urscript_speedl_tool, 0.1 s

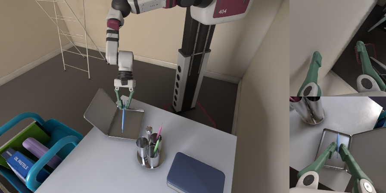R -123 476 423, -11 78 -61, -99 0 17, 6. L 711 92 678, 28 88 -39, -94 16 -31, 100. Camera 1376, -4 70 71, 100 6 0

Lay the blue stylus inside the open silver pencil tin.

speedl(in_tool([-0.032, 0.000, 0.042, 0.00, 0.00, 0.00]), a=5) # right
rq_move(254) # right
speedl(in_tool([0.000, 0.000, 0.000, 0.00, 0.00, 0.00]), a=5) # left
rq_move(0) # left
